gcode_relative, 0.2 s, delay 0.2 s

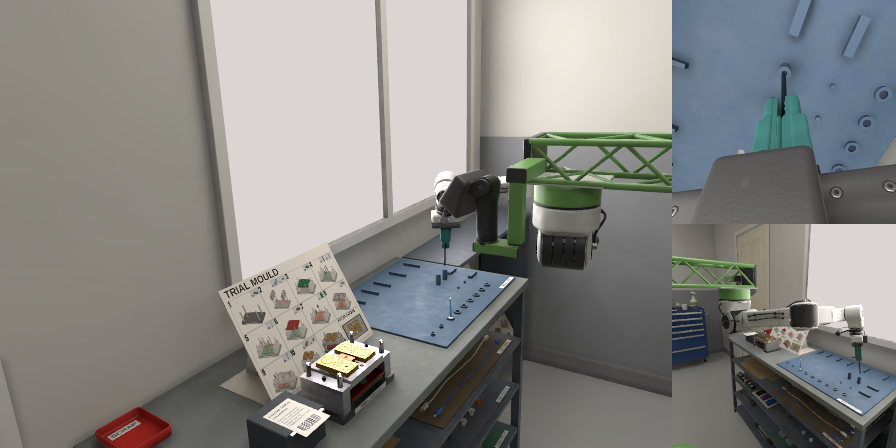R 804 -380 150, 11 -18 -98, -86 -50 0, 4. Base. Camera 59 1229 717, 58 -77 -26, -81 -59 -6

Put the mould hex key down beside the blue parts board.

G91 G1 X-0.1 Y0.6 Z-3.7 A0.0 B0.0 C0.0 S0.0
